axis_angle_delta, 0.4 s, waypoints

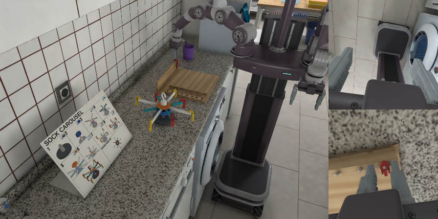R -177 -678 118, 0 -5 -100, -100 0 0, 25. L 382 156 281, 0 0 -100, 0 -100 0, 94. Base. Camera 1531 -48 971, -74 -31 -59, -39 92 0

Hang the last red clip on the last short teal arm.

right position: -0.1 0.1 -2.3; rotation: 0.46 0.14 -0.88 1.1
base: 0.0 0.0 0.0
